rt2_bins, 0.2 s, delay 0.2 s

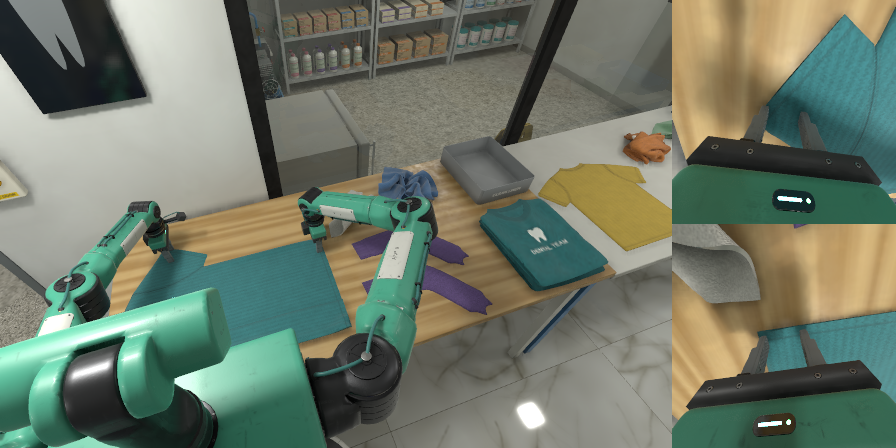R 677 -323 16, 0 0 -100, -100 0 0, 46. L 811 179 15, 0 -1 -100, -100 1 0, 45. Base. Camera -97 -156 990, 64 -20 -74, -32 -95 -2

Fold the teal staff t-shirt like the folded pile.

0 128 128 127 128 128 128 155 128 128 128 128 128 128 151 128 128 128
